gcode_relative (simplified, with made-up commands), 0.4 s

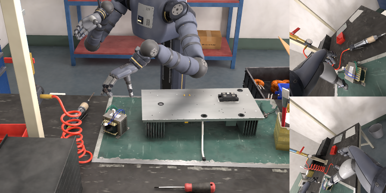R 490 8 302, 53 83 -16, 79 -55 -25, 96, tips 15 -12 123, 21 106 124, 4 106 125, -13 107 122, -28 104 102. L 628 397 170, 26 8 -96, -85 48 -19, 87, tips 15 12 123, 18 -105 124, 4 -74 118, -13 -80 121, -27 -91 108. Camera 1377 1406 887, -57 -65 -50, -74 67 -1

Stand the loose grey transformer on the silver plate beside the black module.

T2 G91 G1 X0.0 Y0.0 Z0.0 A0.0 B0.0 C0.0 S71.9
T2 M100 (middle) 2.0 10.2 -22.4
T2 M100 (ring) 1.1 12.8 -34.3
T2 M100 (little) 2.1 25.8 -40.9
